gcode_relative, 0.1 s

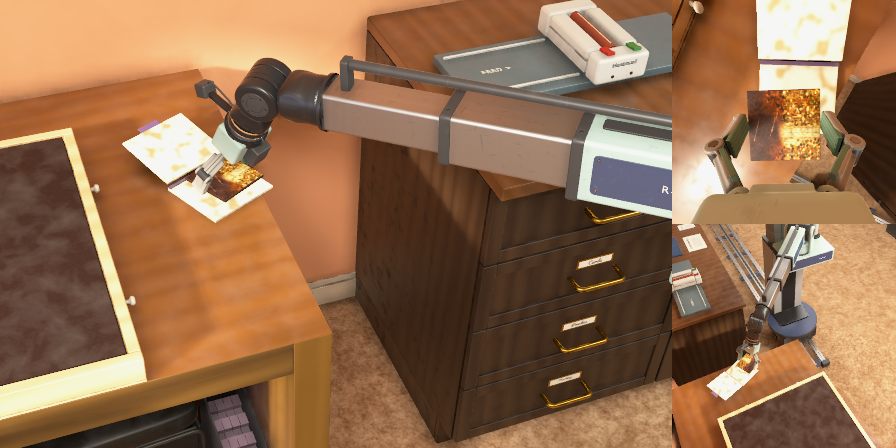R 661 -614 63, 23 -38 -90, -86 -51 0, 89. Base. Camera 958 668 1087, -27 -71 -65, -94 34 2

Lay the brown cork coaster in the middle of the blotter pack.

G91 G1 X-1.3 Y-5.0 Z-0.9 A0.0 B0.0 C0.0 S79.3
